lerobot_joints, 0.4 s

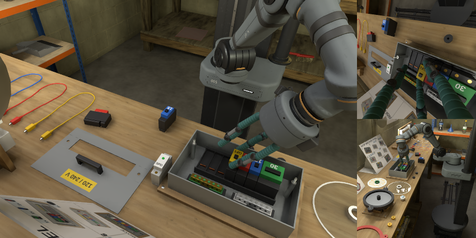R joints -16 -24 29 88 -55 102 -44, 506 150 941, -1 -52 -85, -86 44 -26, 51. Torso joints 661. Camera 933 198 1401, -68 -32 -66, -45 89 3
{"j1.pos": -16.5, "j2.pos": -24.5, "j3.pos": 29.4, "j4.pos": 88.3, "j5.pos": -54.6, "j6.pos": 102.2, "j7.pos": -43.6, "grip.pos": 40, "t1.pos": 660.7}

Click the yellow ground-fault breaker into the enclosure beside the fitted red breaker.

{"j1.pos": -16.3, "j2.pos": -24.8, "j3.pos": 29.9, "j4.pos": 88.9, "j5.pos": -54.0, "j6.pos": 101.0, "j7.pos": -42.6, "grip.pos": 32, "t1.pos": 660.5}
